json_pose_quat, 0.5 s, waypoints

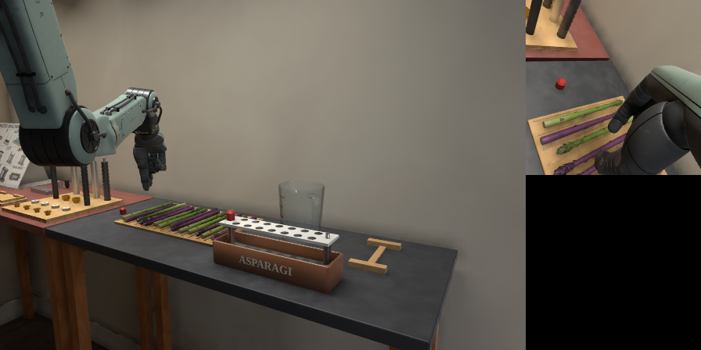R 573 336 128, 0 1 -100, 76 65 1, 16, tips 19 31 149, 21 81 150, 8 52 89, -13 49 79. Base. Camera -129 -569 354, 80 56 -18, 57 -82 0
{"arm": {"position": [0.573, 0.336, 0.128], "rotation": [0.001, -0.418, -0.908, -0.004], "gripper": 0.016, "thumb": [0.019, 0.031, 0.149], "index": [0.021, 0.081, 0.150], "middle": [0.008, 0.052, 0.089], "ring": [-0.013, 0.049, 0.079]}, "base": [0.000, 0.000, 0.000]}

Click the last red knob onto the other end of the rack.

{"arm": {"position": [0.593, 0.495, 0.061], "rotation": [-0.002, -0.472, -0.882, -0.010], "thumb": [0.020, 0.032, 0.148], "index": [0.020, 0.080, 0.150]}}
